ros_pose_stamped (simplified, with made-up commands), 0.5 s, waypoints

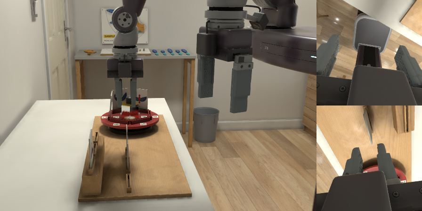R 443 -304 166, -1 0 -100, 92 -39 -1, 27. L 404 90 273, 0 0 -100, 0 -100 0, 94. Base. Camera 771 620 444, -40 -87 -28, -91 41 1
right_pose: {position: {x: 0.4430, y: -0.3040, z: 0.1663}, orientation: {x: -0.833, y: -0.553, z: 0.004, w: 0.004}}
right_gripper: {position: 0.0274}
left_pose: {position: {x: 0.4043, y: 0.0898, z: 0.2730}, orientation: {x: -1.000, y: 0.000, z: 0.001, w: 0.001}}
left_gripper: {position: 0.0940}
base: {forward: 0.0000, left: 0.0000, turn_left: 0.000}

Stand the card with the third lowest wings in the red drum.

right_pose: {position: {x: 0.4478, y: -0.2942, z: 0.1212}, orientation: {x: -0.813, y: -0.582, z: 0.000, w: 0.003}}
right_gripper: {position: 0.0304}
left_pose: {position: {x: 0.4042, y: 0.0894, z: 0.2732}, orientation: {x: -1.000, y: 0.000, z: 0.001, w: 0.001}}
